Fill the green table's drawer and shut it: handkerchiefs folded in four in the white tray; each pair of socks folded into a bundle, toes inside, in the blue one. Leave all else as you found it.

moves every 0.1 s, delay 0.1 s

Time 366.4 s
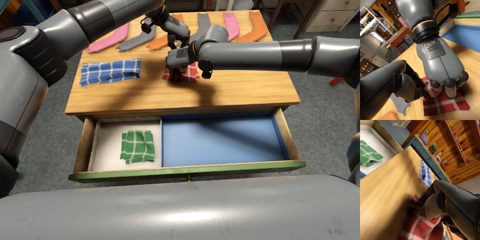C563 R497627371494597523401491511000t516536625i524552625m506552626r486543556e595554312 L501617389500600500400500494000t515465624i524451625m506452624r486457556e432555315 E497563

R502488499498494497500e495486505 L498497500
R502488499498493496500 L499496499
R502488498498493496500t502519494i499491497 L498495498
R501487497498493497500t502517494 L498494498
R502486498498494497500 L499492498
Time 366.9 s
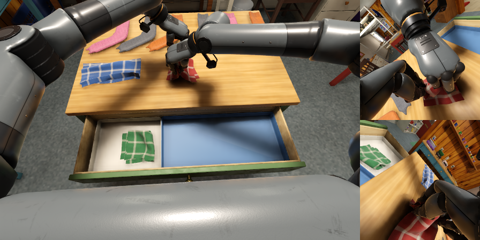C563 R499621370498598519400498499000t516537625i524553626m506552626r486543556e593549314 L500615388500600500400500494000t515465624i524451625m506452624r486457556e431554315 E497563

R502483497498496498500 L499489497
R501481496498499499500 L499487497
R501479495498500500500 L499484496
R501479494498500500500 L499483494
R501480494498500500500e502488499 L499483494
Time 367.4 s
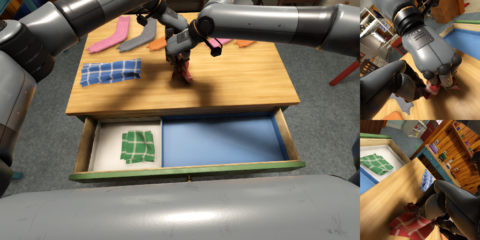C563 R500610368499599516400500495000t516536625i524551625m506552626r486543556e594544313 L499608386500600500400500494000t515465624i524451625m506452624r486457556e427551314 E497563

R500482493498500499500 L499484493
R500485492 L499486492
R499488491499500500500 L499489491e490493497
R499490489 L498491489e488493496
R498491488 L498492487e486492495
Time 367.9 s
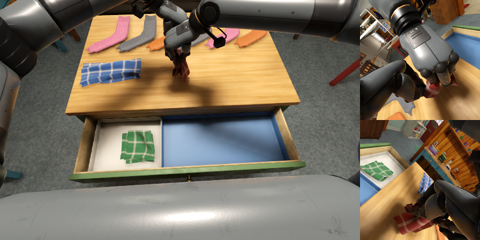C563 R500603363499599514400500495000t516536625i524551625m506552626r486543556e596539312 L499600382500600500400500494000t515464624i524451625m506452624r486457556e421548313 E497563

R497492487 L498493486e487495495
R497493486499500500500 L497493486
R497494486 L497494486
R497496486 L497496486
R497496487 L497497487
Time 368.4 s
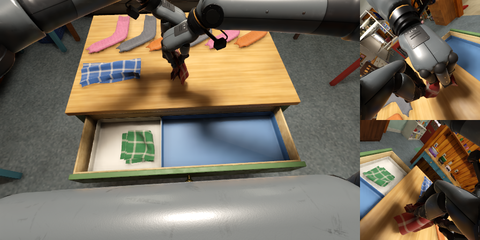C563 R498599357499599513400500495000t516536625i524551625m506552626r486543556e598537310 L498597375500600500400500494000t515464624i524451625m506452624r486457556e415545310 E497563

R497497489 L497497489
R498499493 L499498493
hold
L500501500
hold
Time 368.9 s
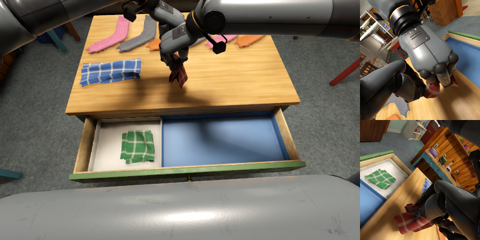C563 R497598353499599513400500495000t516536625i524551625m506552626r486543556e599536309 L497596372500600500400500494000t515464624i524451625m506452624r486457556e411545308 E497563

hold
hold
R499499499
hold
R499499499
hold
hold
R500500500
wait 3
R497500494 L497499494
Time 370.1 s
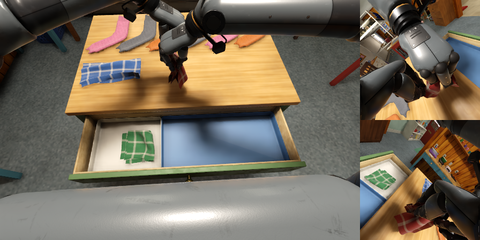C563 R497598353499599513400500495000t516536625i524551625m506552626r486543556e599536309 L497596372500600500400500494000t515464624i524451625m506452624r486457556e411545308 E497563

R493500488 L494499488501500500500
R491500484e498497501 L491500485
R490500482499500500500e498495501 L490500484
R490500481 L489500483
R489500480499499500500 L489500482500500500500
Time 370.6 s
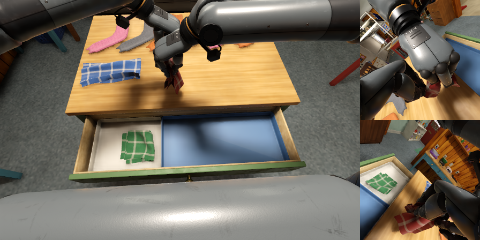C563 R493599344499599512400500495000t516536625i524551625m506552626r486543556e599534310 L492596364500600501400500494000t515464624i524451625m506452624r486457556e404544303 E497563

R487500479 L488500481
R486500478499500500500 L486500480501500500500e482493486
R485501477498500500500 L485500479
R484501477 L484499478
R483501477499500500500 L484500478
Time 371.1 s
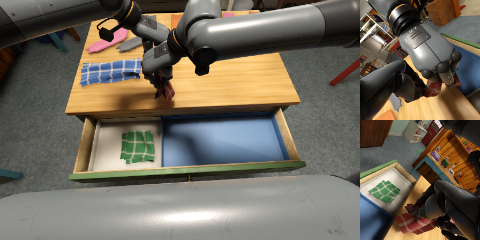C563 R485599333499599510400500494000t516536625i524551625m506552626r486543556e595535312 L485596354500600502400500493000t515464624i524451625m506452624r486457556e394541294 E497563

R482501477499500500500 L483501478500501500500
R481501477498500500500 L481501477
R480500476 L480501477501500501500
R479501476 L479501476
R479502475e481504509 L479502475
